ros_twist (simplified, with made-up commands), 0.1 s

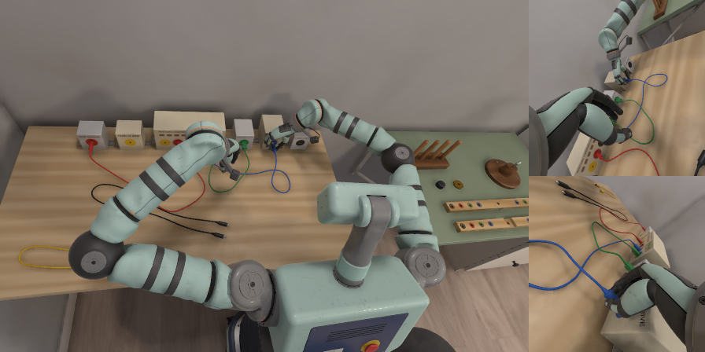R 645 47 848, 0 0 -100, 4 100 0, 10, tips 14 30 103, 17 52 104, 4 53 105. L 465 243 1001, 0 0 -100, -81 58 0, 26, tips 13 -20 104, 18 -59 105, 3 -59 105. Base. Camera 2 339 1653, 53 -24 -81, -15 -97 19

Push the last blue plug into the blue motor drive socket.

right_twist: {linear: {x: 0.000, y: 0.000, z: 0.000}, angular: {x: 0.00, y: 0.00, z: 0.00}}
right_gripper: {position: 0.010}
right_thumb: {thumb_x: -0.010, thumb_y: -0.012, thumb_z: 0.001}
right_index: {index_x: 0.000, index_y: 0.021, index_z: 0.000}
right_middle: {middle_x: 0.000, middle_y: 0.021, middle_z: 0.001}
left_twist: {linear: {x: 0.000, y: 0.000, z: 0.000}, angular: {x: 0.00, y: 0.00, z: 0.00}}
left_gripper: {position: 0.027}
left_thumb: {thumb_x: 0.000, thumb_y: 0.000, thumb_z: 0.000}
left_index: {index_x: 0.000, index_y: 0.000, index_z: 0.000}
left_middle: {middle_x: 0.000, middle_y: 0.000, middle_z: 0.000}
cmd_vel: {linear: {x: 0.000, y: 0.000}, angular: {z: 0.00}}
